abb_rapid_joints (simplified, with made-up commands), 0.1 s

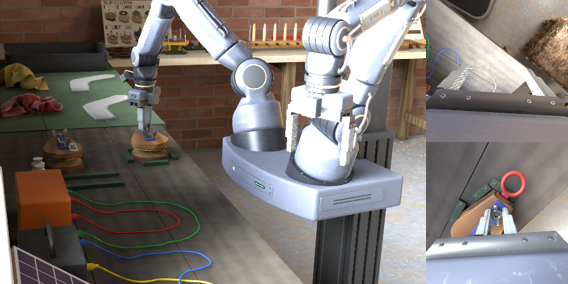R joints 24 33 -56 102 30 42 149, 230 -577 81, 0 0 -100, -86 -51 0, 20. L joints 7 -14 -18 114 -24 72 4, 260 400 287, 0 0 -100, -39 92 0, 110. Torso joints 524. Base. Camera 1042 1470 695, -44 -85 -29, -89 45 3
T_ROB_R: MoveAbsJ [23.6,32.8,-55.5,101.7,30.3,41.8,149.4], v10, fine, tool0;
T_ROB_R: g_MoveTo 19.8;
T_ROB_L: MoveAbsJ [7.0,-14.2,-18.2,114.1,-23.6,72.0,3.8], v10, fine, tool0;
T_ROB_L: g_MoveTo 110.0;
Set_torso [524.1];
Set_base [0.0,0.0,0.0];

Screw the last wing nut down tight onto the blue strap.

T_ROB_R: MoveAbsJ [22.8,33.6,-57.1,101.5,31.8,42.5,154.7], v80, fine, tool0;
T_ROB_R: g_MoveTo 57.8;
